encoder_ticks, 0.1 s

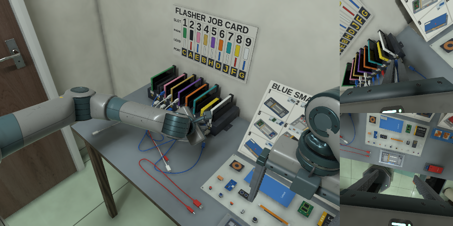R joints 91 57 -61 118 -75 116 -115, 490 -326 287, 0 0 -100, 0 -100 0, 128. L joints 73 19 -83 96 22 -86 45, 785 51 95, 78 10 -62, -29 -82 -49, 12. Torso joints 657. Base. Camera 156 -312 756, 59 50 -64, 64 -77 -1
3086,2693,1352,3387,1200,3365,736,128,2874,2261,1099,3142,2300,1066,2561,12,657,0,0,2048

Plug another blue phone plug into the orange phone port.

3086,2693,1352,3387,1200,3365,736,128,2888,2273,1039,3165,2236,969,2539,0,657,0,0,2048
